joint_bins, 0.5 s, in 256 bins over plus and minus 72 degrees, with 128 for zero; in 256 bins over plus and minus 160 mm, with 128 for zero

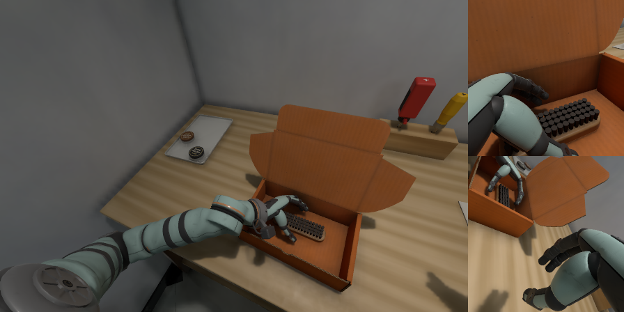R joints 28 90 -17 131 106 -47 4, 436 -225 128, 9 15 -98, 57 80 17, 35, tips 13 16 104, 17 63 106, 3 63 105. L joints 24 41 -32 130 41 -63 90, 449 68 30, 6 -67 -74, -100 0 -9, 72, tips 13 3 104, 18 -81 105, 3 -82 105. Torso joints 152. Base. Head 30 33. Camera 199 44 515, 57 42 -71, 49 -87 -12

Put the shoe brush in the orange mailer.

128 128 128 128 128 128 128 110 128 128 128 128 128 128 128 128 128 144 150 142 137 169 115 127 228 128 128 128 128 128 128 128 128 128 128 128 128 128 128 128
